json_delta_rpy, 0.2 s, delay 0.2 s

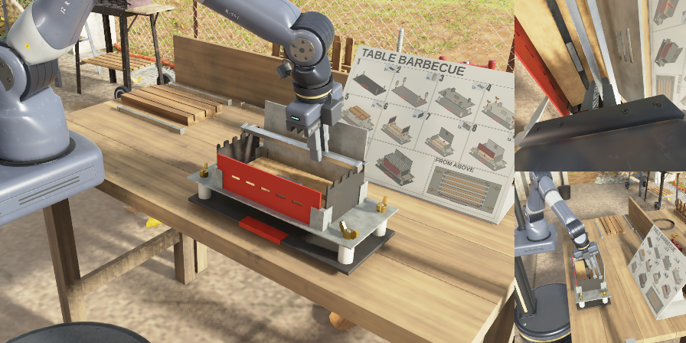R 351 -492 161, 26 1 -97, 97 -1 26, 11. Base. Camera -437 -985 582, 69 56 -45, 64 -77 2

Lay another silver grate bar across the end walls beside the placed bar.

{"arm": {"position": {"x": 1.3, "y": 0.0, "z": -4.3}, "rotation": {"roll": 0.0, "pitch": 6.3, "yaw": 0.1}, "grip": 0.00}}
